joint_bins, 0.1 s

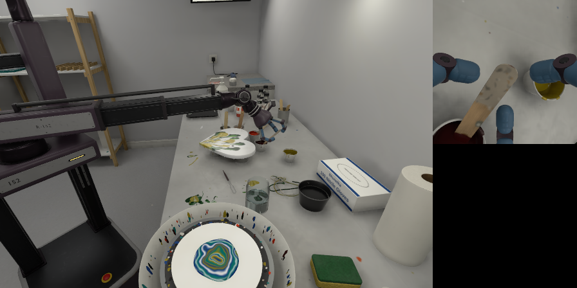R joints -58 212 212 -23 -50 120, 655 829 92, 60 39 -70, 58 -81 4, 49, tips 0 -33 134, 28 16 134, -28 16 134. Torso joints 564. Camera 1054 -43 541, -59 65 -47, 75 66 -3

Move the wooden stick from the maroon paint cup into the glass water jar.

128 128 128 128 128 128 73 128 129 128 127 128 128 129 128 128 128
